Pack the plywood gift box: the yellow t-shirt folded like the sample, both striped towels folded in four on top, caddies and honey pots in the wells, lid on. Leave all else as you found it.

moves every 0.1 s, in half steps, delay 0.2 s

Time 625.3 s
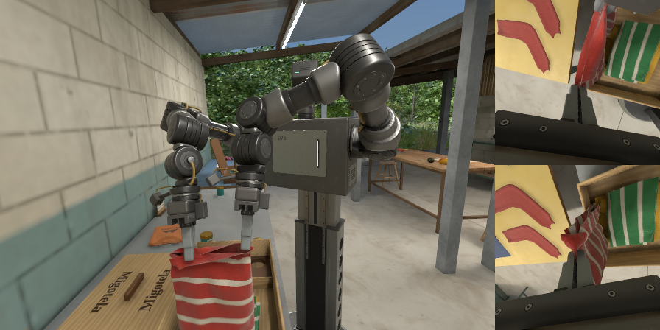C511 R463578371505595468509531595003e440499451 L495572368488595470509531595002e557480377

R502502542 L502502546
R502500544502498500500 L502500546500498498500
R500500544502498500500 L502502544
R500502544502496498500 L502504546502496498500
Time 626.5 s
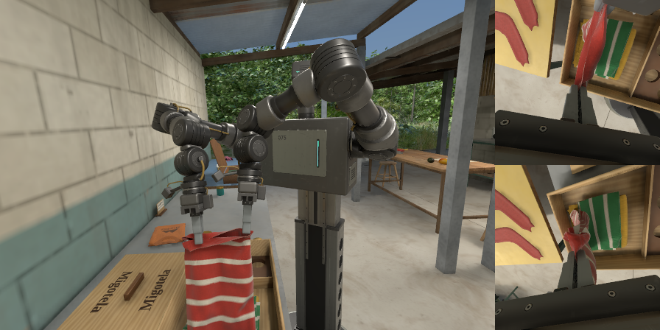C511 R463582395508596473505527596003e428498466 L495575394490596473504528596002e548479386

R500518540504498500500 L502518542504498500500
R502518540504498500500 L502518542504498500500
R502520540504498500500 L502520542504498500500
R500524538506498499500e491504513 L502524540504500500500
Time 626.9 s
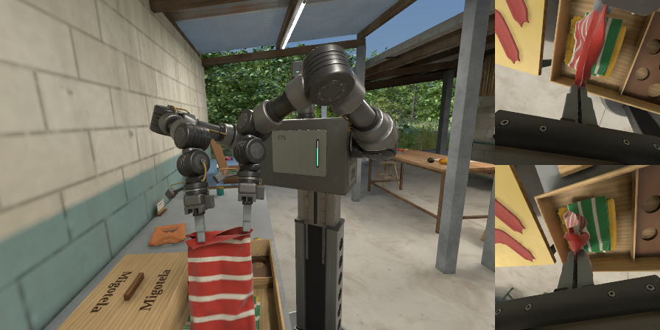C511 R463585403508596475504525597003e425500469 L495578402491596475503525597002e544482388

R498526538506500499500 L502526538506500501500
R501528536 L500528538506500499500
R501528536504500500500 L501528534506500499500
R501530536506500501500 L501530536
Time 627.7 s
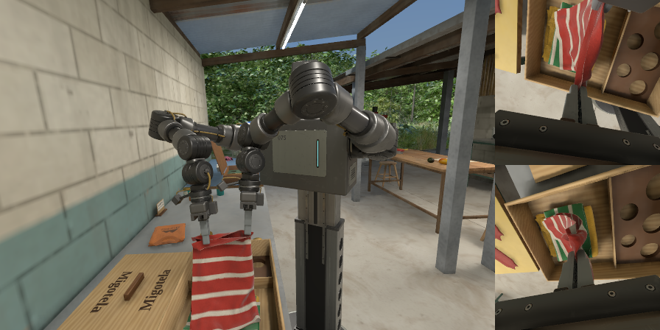C511 R464595417508598481503519598003e421504473 L495588416491598481503519598002e537489391

R500530526506500499500 L502532524
R500526522 L502526522504500500500
R500520516504500500500 L500518518504500500500
R501514512 L501512512
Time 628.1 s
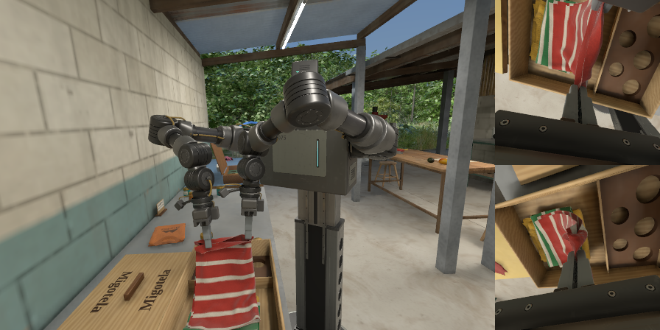C511 R464602423509598485503515599003e420509474 L495596422491598485503515599002e533495393

L501506506
hold
L500500500
hold
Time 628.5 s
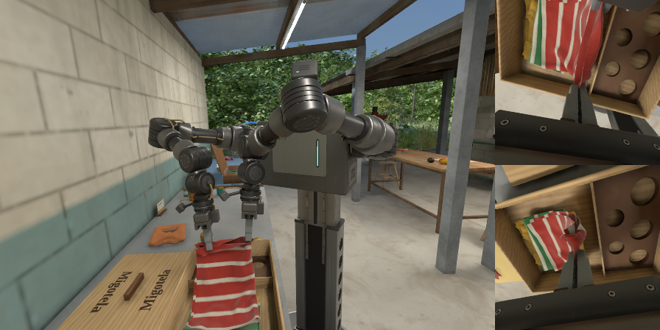C511 R464604425509599486503514599003e419510474 L495598424491599486503514599002e533496393

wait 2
R502506502 L502506502
R504514504502500500500 L502514504502500500500
R503524508504500500500 L503524508504500498500
R501530508 L503530506504500498500
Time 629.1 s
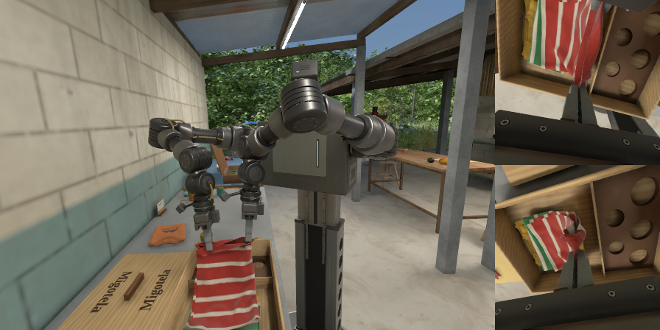C511 R464606426509599487503513599003e419511474 L496599425491599487503514599002e532497393

R502534504 L504534502
R502532500 L502534496e495534491
R503528492498500502500 L501530490498500500500e497544486
R502524484494500501500 L502526482494500501500
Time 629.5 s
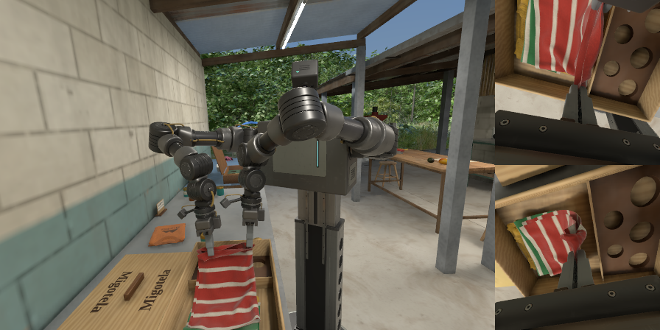C511 R464612426508599488503512599003e419516472 L496605425491599489503512599002e531503392

R502520476492500501500 L502522474492500501500
R500516474490500499500 L501520468490500501500
R500514474490500499500 L499516466490500501500
R499510472490502501500e503508494 L499516464490500501500
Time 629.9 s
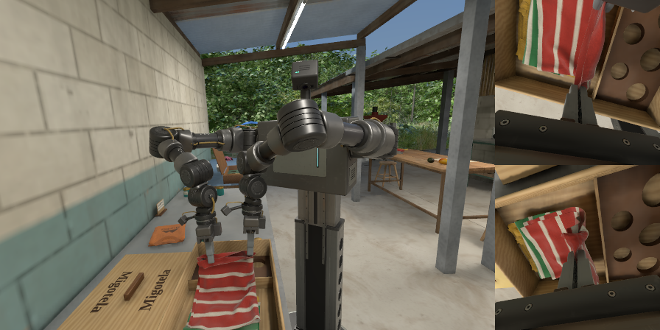C511 R465616422508598484503516599003e420520471 L496610421491598484503516599002e531508390

R499510470490500501500e503508494 L499514464490500499500
R501510468490500501500e503512494 L502516462490500499500
R501512470490500499500e500516498 L501516464490500501500
R501512470488500501500 L499518464490500501500
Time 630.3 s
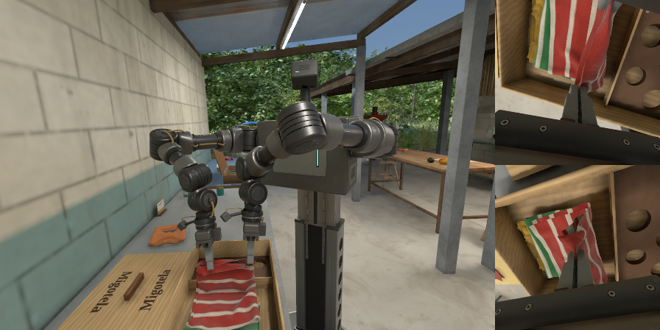C511 R464618418508597478503522598003e420521470 L496613415491597478503522598002e531509390

R499514472488500501500 L499518466490500501500e501524494
R499514472490500501500 L499520466488500501500e501536490
R501514472490500499500 L501522466488500501500
R501514470490500499500 L501522466490500499500
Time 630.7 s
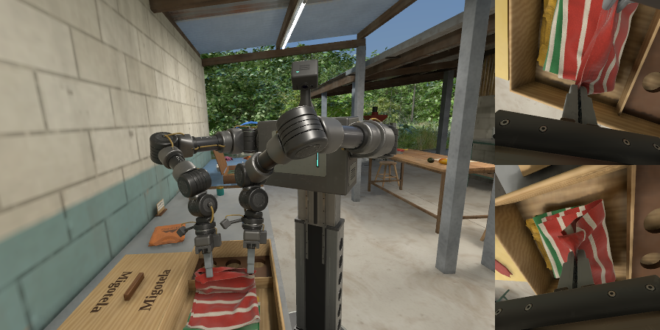C511 R464620412507595471503529596003e420524470 L496616408490595472503529596002e531512389

R501518472490500501500 L501522468490500499500
R500518474490500501500 L499522470490500501500
R498518474490500501500 L499524470490500501500
R500518474490500499500 L499526470490500501500
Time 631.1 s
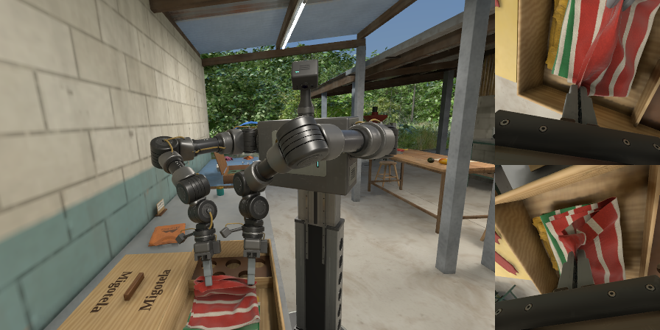C511 R464624406507593464503535593003e421529469 L496621400491593464503536593002e531518388

R501518472490500501500 L501526470490500499500
R500518474490500501500 L501524470490500501500
R500514476490500501500 L500520474492500501500
R500512482492500499500 L500518478494500501500e503526492
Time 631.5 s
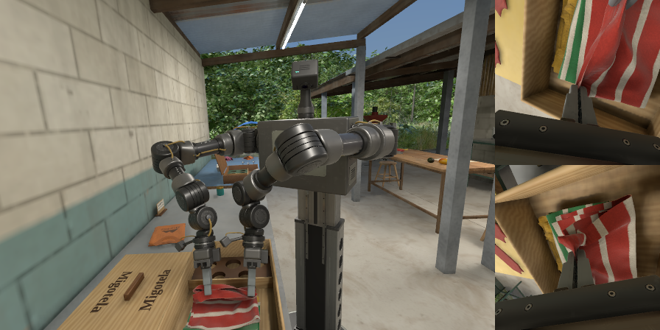C511 R464627401507591459502540591003e421533469 L496626395491591459503541591002e530522388

R501510486494500499500 L499514486496500500500e505526490
R499508490 L501510490496500500500e505524492
Le502512496
R500502500498500500500 L502502498
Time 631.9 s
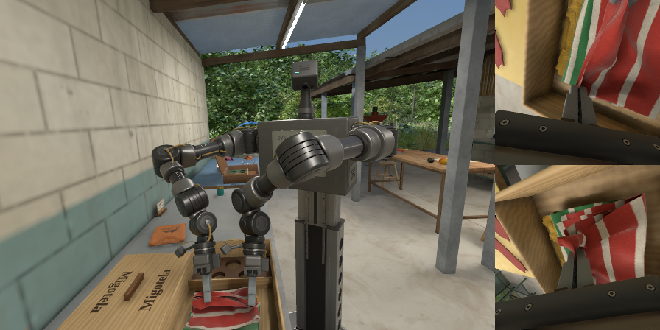C511 R464630397507589455503545589003e422537468 L495629391490589455502545589002e531527387

hold
L500500500
hold
L500502500
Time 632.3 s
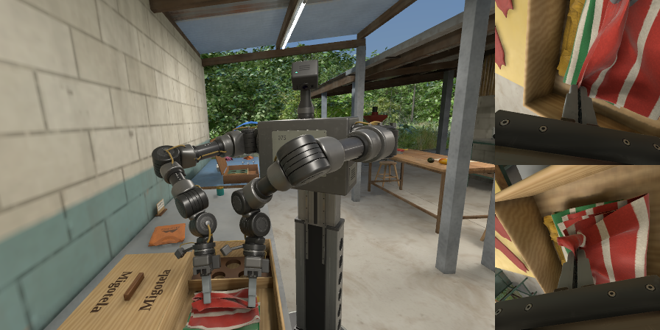C511 R464630397507589454503546589003e422537469 L496629391490589455502546589002e531528387

R502502500 L502506502
R502506500 L502510504
R504510502 L504514504
R504510502 L504516504
R504508500 L504516504
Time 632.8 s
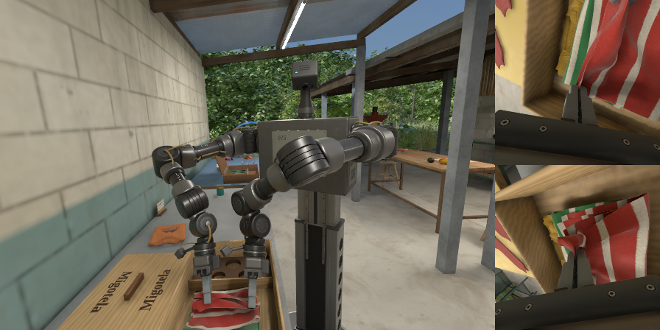C511 R464631397507589454503546589003e422538469 L496631391490589455502546589002e531530387

R502506500 L502512504
L502508502
R500502502
R500502500
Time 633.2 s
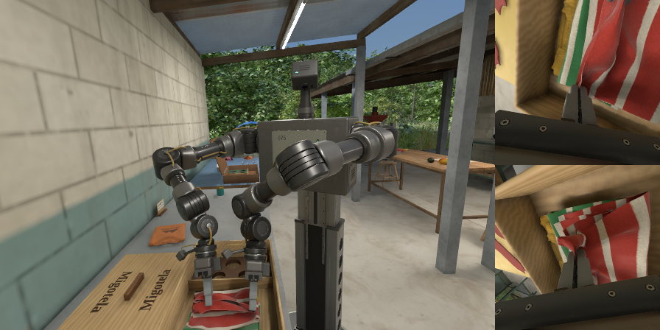C511 R465633397507589454503546589003e422539468 L496633392490589455502545589002e530532388

hold
hold
hold
R500496498500500500510 L500498498502500500507
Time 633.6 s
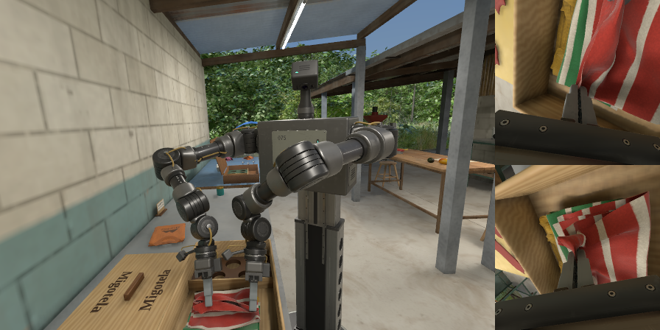C511 R465633397507589454503546589003e422540468 L496634392490589455502546589002e530532388

R501494494500500500513 L501496494502500500513
R501494492 L501494492
R501494492500500500517 L501494490500500500508
R501494492 L501494492
R499494492500500500508 L501494492500500500508
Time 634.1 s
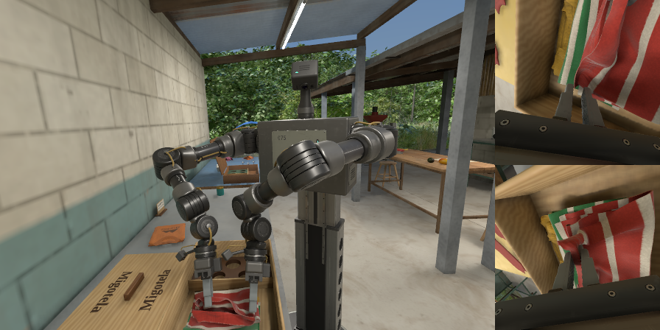C511 R465632396507589455503545589022e423539468 L496633391490589456502545589022e531531386

R501494492 L501494492
R501494492 L501494492
hold
R500498498 L500498498
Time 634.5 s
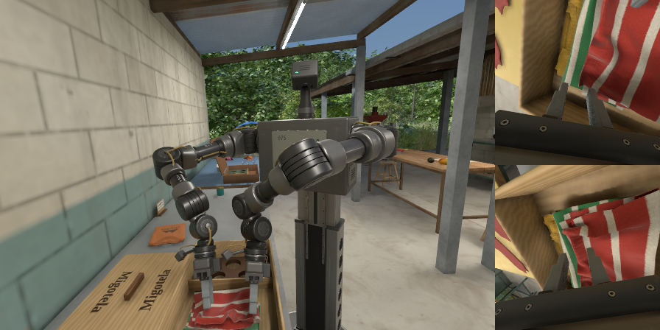C511 R465631395507589455503545589031e423538467 L496632389490589456502545589031e532530385

hold
hold
R500492504502498500500 L502492504
R499482508504498500504 L501480508502500500503
R499468512504500498500e496468502 L503466514504500500500
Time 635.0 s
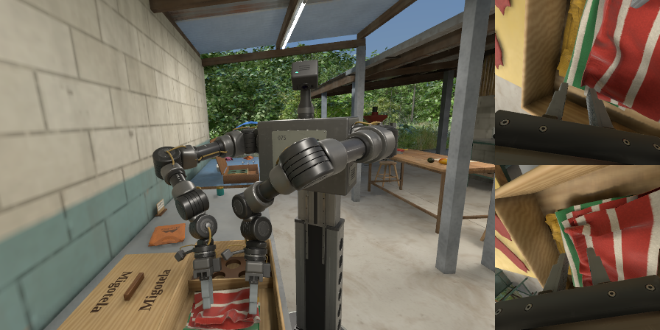C511 R465631394507589455503545589031e423538467 L496631389490589456503545589031e532529385

R498460516506500499506 L502458518506500501505
R497454516508500501500 L504454520506500499500
R496456518510500501500 L504452520508500499500
R495454516514502501500 L506452519512500497500e515454485
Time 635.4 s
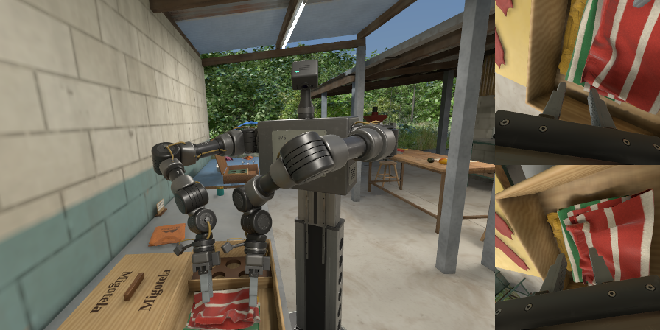C511 R464624397508590458502542591037e422531467 L497625392490590458502542591036e533524384

R493452515518502502500 L506452519518500498500
R495452514520500502500 L508452519520500496500
R495452514520500504500 L508452519520498496500e524450482
R495458512518500504500 L507458515516498498500e517444494
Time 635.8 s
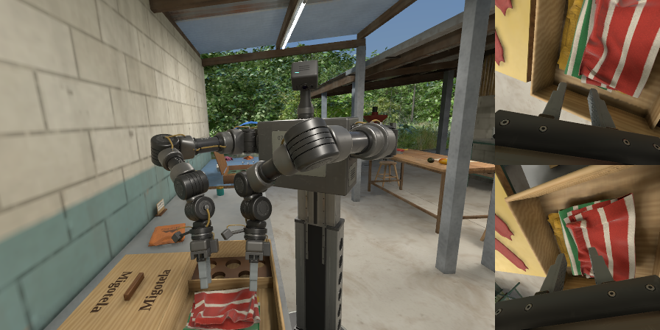C511 R463616400507594466503534594037e423522465 L498616396491594467503534594036e537516381

R495464510514502501500 L505464513514500497500
R495474508510502501500 L505474511510500497500
R497482506508500501500 L503482508508500499500
hold
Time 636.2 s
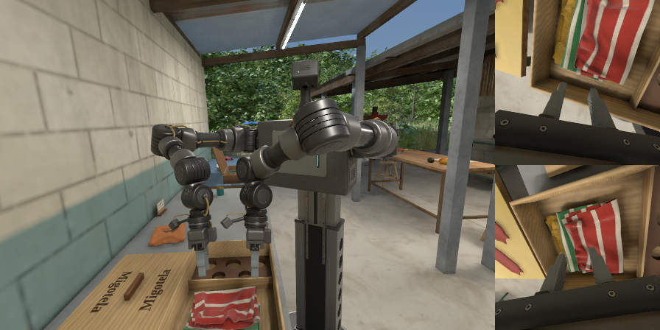C511 R462608402505597476503523597037e425515463 L499608398493597477503523597036e540507379

hold
R500500500
hold
hold
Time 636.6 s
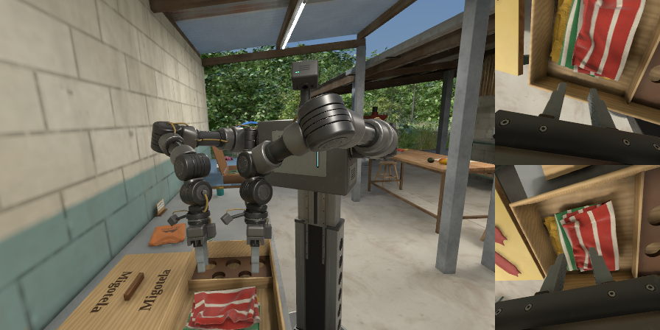C511 R462606403505598479502521598037e426514463 L499606399493598479503521598036e541507378

B499500497
B496500488
B492500475
R499498506 L499498506 B488500462
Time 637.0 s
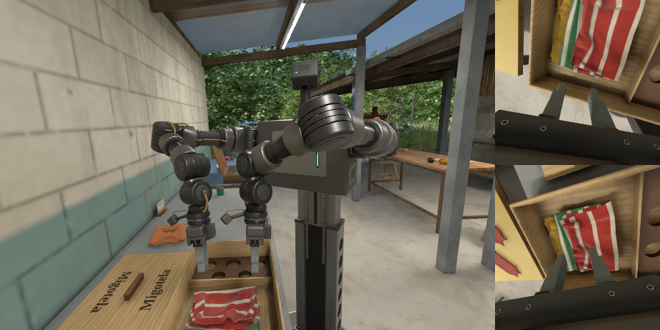C511 R461606404505598479503521598037e426514465 L499606400493598480504521598036e540507379

B484501449
B480501439
R498498504500502500500 L500498504 B477501432
R500498502 L500498502 B476502427
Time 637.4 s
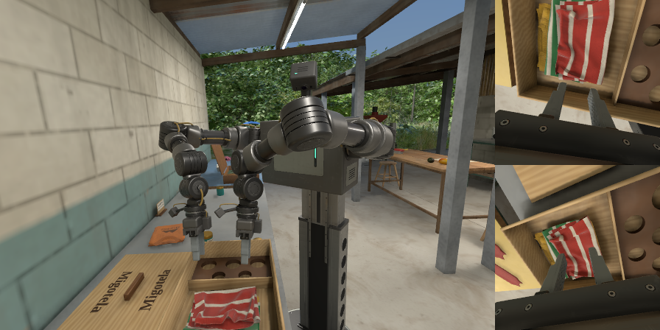C511 R453606425502598479517521596037e427514490 L490606416490598481518521596036e528507389

R502498500 B474502421
B475502422
B475502425
B476502428
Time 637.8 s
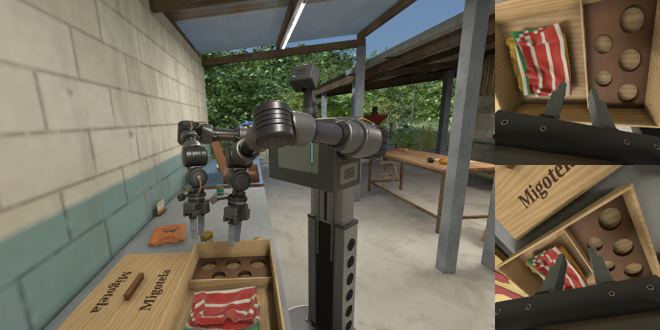C511 R448606460497598479539521590037e436514528 L481606442486598483539521590036e512507408

B477502433
B481501442
B484501452
B488501462
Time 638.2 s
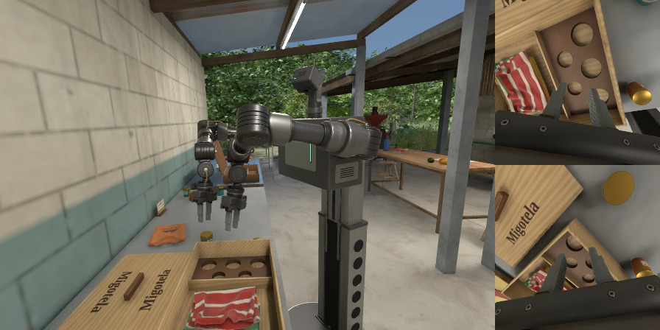C511 R449606491493598480556521580037e452514560 L479606468483598486556521580036e502507427

R499502494 L499502494 B492501474
B496500488
R499500494500498500500
L500500496
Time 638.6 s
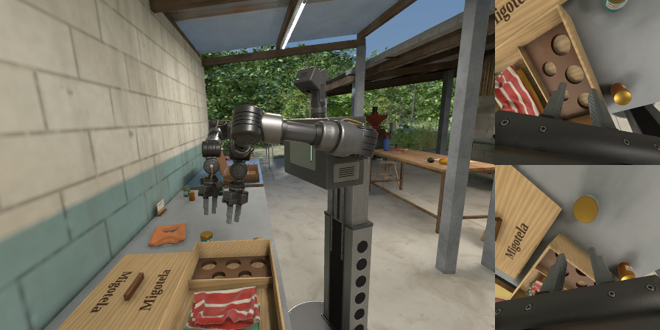C511 R452606503491598480562521576037e460514572 L479606477482598487562521575036e499507435

R500500498
hold
hold
R497504506502502498506 L513504509502504496505
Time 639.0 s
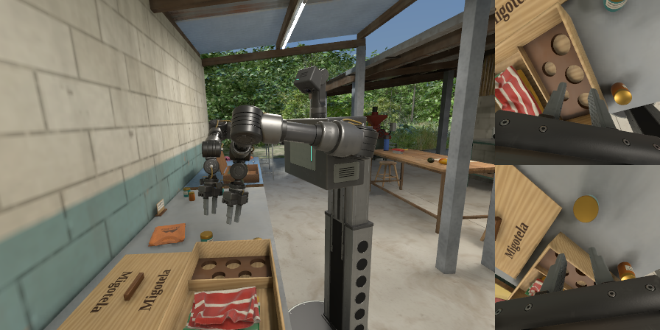C511 R452606502491598480561521576037e460514572 L479606477482598488562521576036e499507435

R491508509506504497519 L527508515503510494513
R484514517511506495500 L544516526505518488500
R482518522515508493522 L555518535507524487509
R479522526517510492500 L563522540508526483500
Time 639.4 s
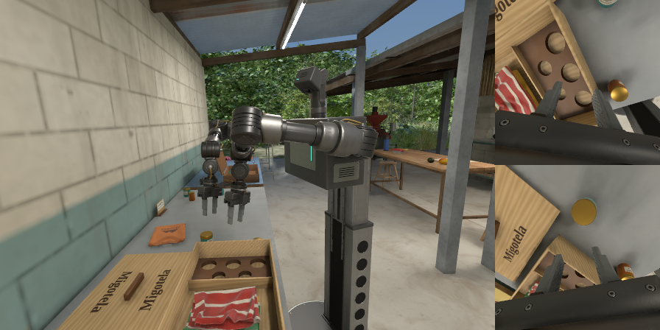C511 R450607504493598484564517575056e460514571 L483608479485598490567518572049e499508435

R479522526517512492513 L564522540508526483509
R480524524517512494500 L561524538508526483500
R482528522515510493500 L559528536507524485500e495528514
R486540519511506495500 L547538531505520490500e494530520
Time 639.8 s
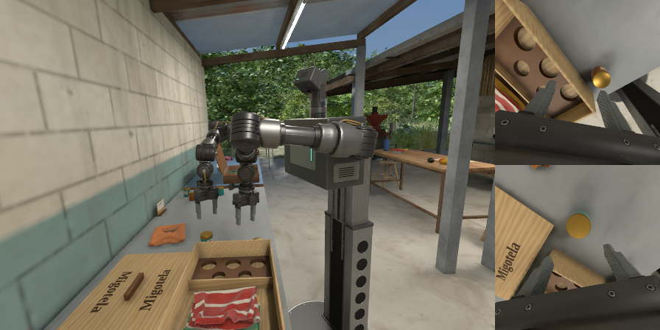C511 R446612509498600495570505572081e460516566 L495612487495600497580506560067e498513436

R491550515 L538550526503514494500e494538524
R495552510 L524552518502510498500
R495546506 L515546513500506498500
R496536502 L509536507500504500500
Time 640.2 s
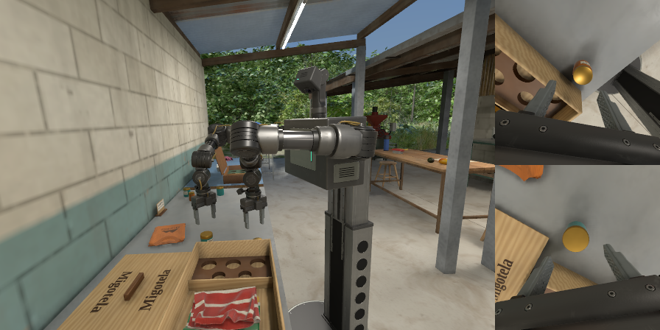C511 R444621512500600500572500570081e459522564 L503621492500600500586500551067e497520441

R498526500 L506526503
R500512500 L504514500500502500500
L502504500
hold
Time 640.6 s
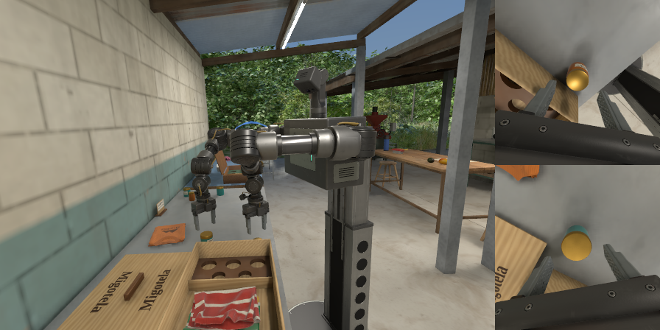C511 R443626512500600500572500570081e459526563 L504626493500600500587500549067e497525442

hold
hold
R500510498 L500510500
R498522496500502500497 L500524498502500500500
R498540496 L500540498
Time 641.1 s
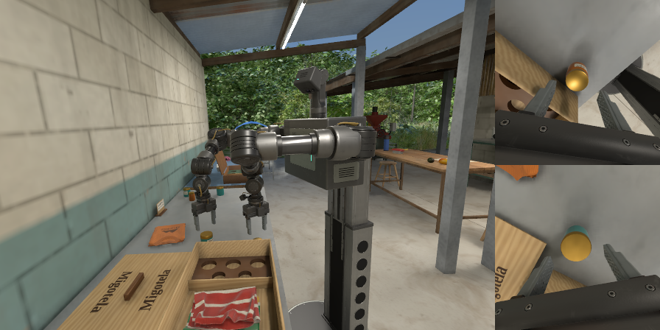C511 R443626512500600500572501570081e459526563 L504626493500600500587500549067e497525442

R498550496 L498550498502500500497
R500556498 L500556500
R500554498e502534478 L500558500
R500548500 L502550500
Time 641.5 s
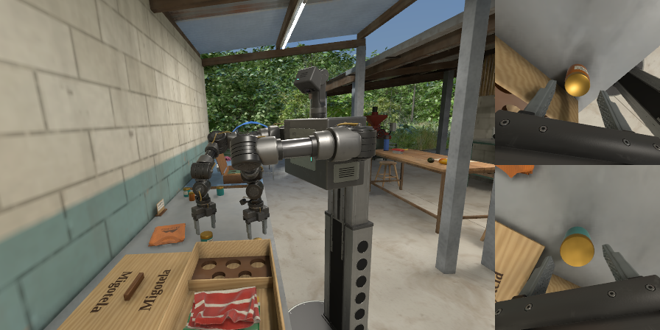C511 R443633512500600500572500569078e459531561 L504633493500600501587500549064e497530442

R500538500500500500497 L500540500e506542503
R502530500500500500497 L500530500e505534494
R500520500 L500522500e505530492
R500510500 Le503516494
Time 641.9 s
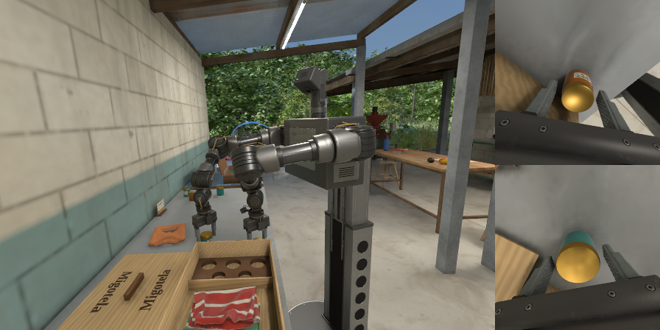C511 R443643512500600500572500569075e460538558 L504643493500600501587500548064e498541442

hold
hold
hold
hold
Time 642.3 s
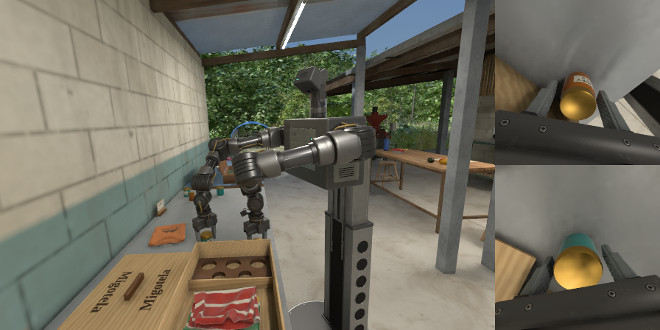C511 R443645512500600500572500569075e461539558 L504645493500600501587500549064e498543442

hold
R500500500500500500460 L500500500500500500460
R500500500500500500460 L500500500500500500460
R500500500500500500460 L502500500500500500460
R500500500500500500460 L502500500500500500460
R500500500500500500490 L500500500500500500460
R500500500500500500490 L500500500500500500490
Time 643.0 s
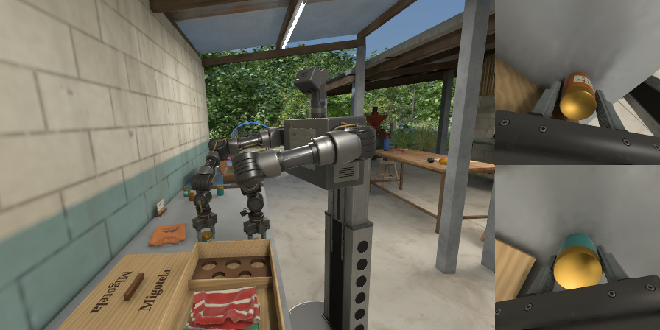C511 R443645512500600500572500569059e461539558 L504645493500600501587500549048e498543442

R500500500500500500490 L500500500500500500490
L500500500500500500490
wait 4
R502492500 L500492500
R502484500 L500484500498500500500
R500476500500500498500 L500478500
R500476500 L502478500
R500482500 L502484500
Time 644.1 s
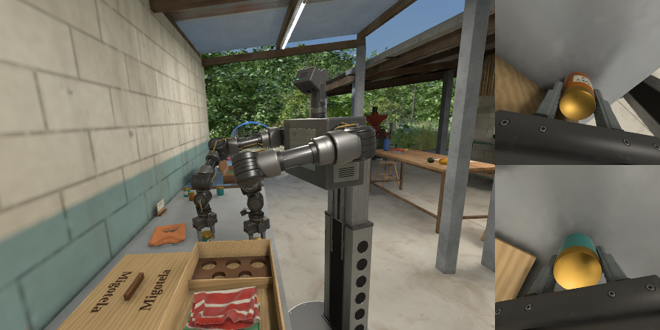C511 R443644512500600500572500569059e460538558 L504644493500600500587500549047e498542442

hold
R502498500502498500500
hold
L500498500
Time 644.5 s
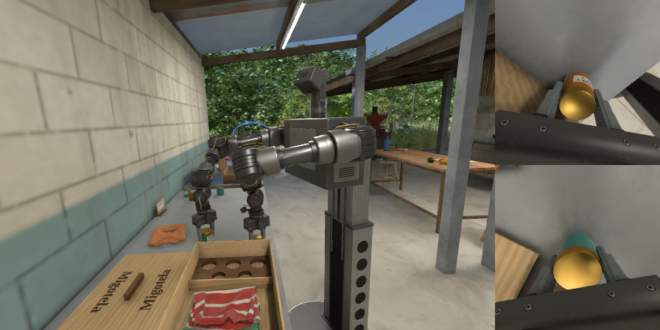C511 R443641512501600500572500569059e460536559 L504641493500600500587500549047e498540442

R500494498 L500492500
R502482498 L500480500
R502464496 L500462500
R503450494 L500446498
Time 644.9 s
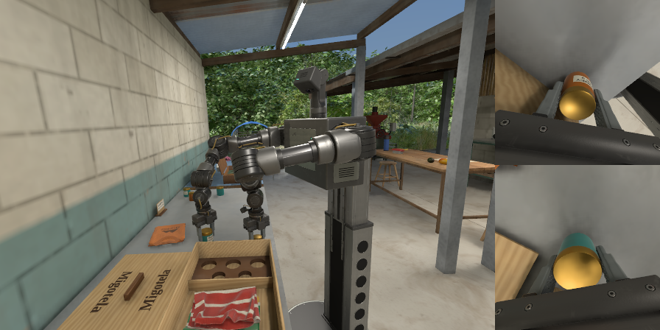C511 R443640512501600501572499570059e460535558 L504641493500600500587500549047e498539442

R501440492 L502436500
R503438492 L502432500
R503434492 L502430500
R505436494500500502500 L500432498
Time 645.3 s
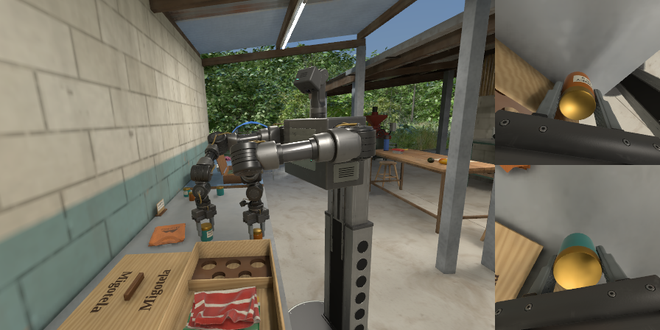C511 R443631510500600501572499570059e460528560 L504630493500600500587500548047e497531440

R503440488 L498438496e501448490
R504448482 L497444490e503452486
R507460469e504470474 L494458475e505460472
R510474453e506480458 L488474459e508474461
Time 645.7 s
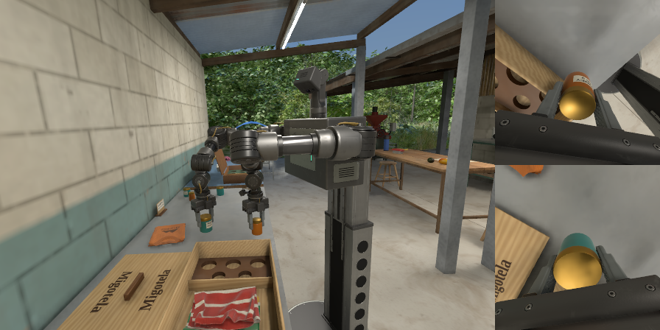C511 R444619509499600500571500570059e460521560 L504618493500600500587500549047e497521438

R510486439 L483488446e507484444
R512492433 L480494438e510490439
R512492433 L480496438e512492439
R514494435 L482496440e514494441
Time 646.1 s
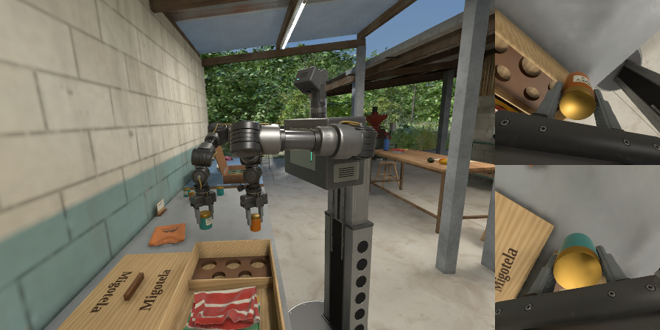C511 R446614500500600501572500570059e461518550 L502613485500600500587500548047e499517429

R512492435 L483494442e515492443
R512492435 L483494442e517490447
R512494437 L482498440
R514496439 L480500438500498502500
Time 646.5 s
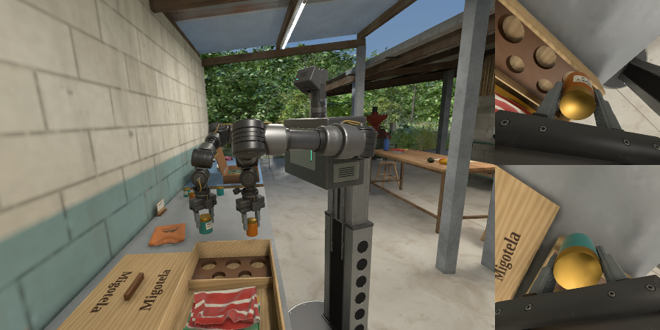C511 R448613487500600500571500570059e465519538 L498612473500600500587500549047e502516418

R511498445 L480504438
R513502451 L482508438
R510504457 L482512438
R510506461 L482514440
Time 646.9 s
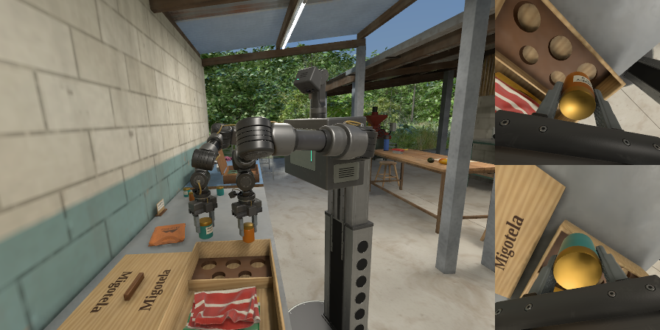C511 R450612475500600501571500570059e469520527 L494613461499600500587501549047e506516407

R509514465 L483522448
R509526473 L488532459
R506542482 L492546473
R501554492 L495554487e498534500
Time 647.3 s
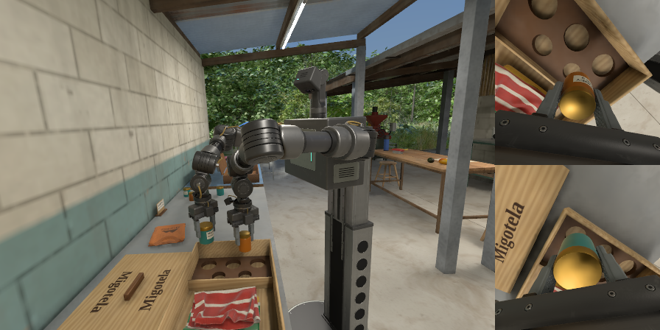C511 R452615468500600501571500570059e473523520 L491617450499600500587500549047e509519399

R500564500 L498560498
R500566502 L500558502
R500562502 L502554502
R502552500 L502544500
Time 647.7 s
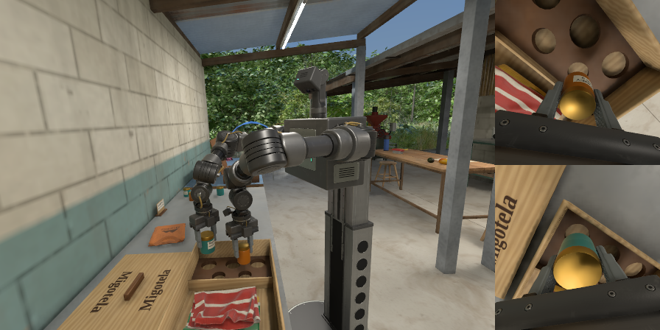C511 R452625466500600501571500570059e475532517 L490627447499600500587501549047e509527399

R502540500 L502534500
R502530500 L500524502
R500516500 L500514502
R500508500
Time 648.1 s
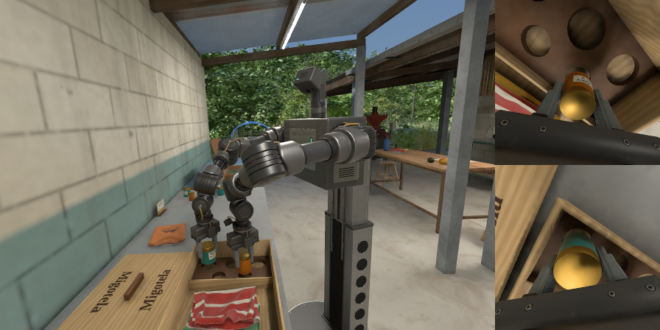C511 R453635466500600501571500570059e477539515 L490636447499600500587501549047e508533400

R500500500
hold
hold
hold
